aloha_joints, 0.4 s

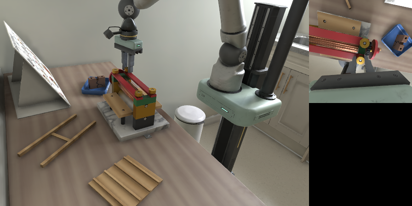R joints -3 20 -23 109 9 53 139, 488 -128 167, 0 0 -100, 29 -96 0, 23. Torso joints 499. Base. Camera 851 637 506, -48 -72 -50, -86 51 8
[-0.056, 0.345, -0.403, 1.896, 0.165, 0.932, 2.425, 0.21, 0.499, 0.000, 0.000, 0.000]

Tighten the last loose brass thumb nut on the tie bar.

[-0.060, 0.346, -0.406, 1.896, 0.166, 0.933, 2.445, 0.33, 0.499, 0.000, 0.000, 0.000]
